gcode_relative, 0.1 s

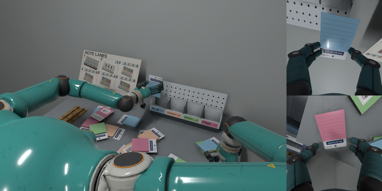R 368 -430 49, 1 0 -100, 82 57 1, 81, tips 0 -50 145, 12 48 147, -12 48 147. L 652 -38 202, 99 -16 -4, 15 98 -14, 69, tips 0 45 145, 12 -42 147, -12 -41 147. Base. Camera -161 -363 690, 76 36 -54, 43 -90 -1

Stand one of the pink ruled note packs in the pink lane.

T1 G91 G1 X0.0 Y0.0 Z0.0 A0.0 B0.0 C0.0 S81.6
T2 G91 G1 X10.4 Y-7.8 Z-6.1 A0.2 B1.0 C2.1 S54.3
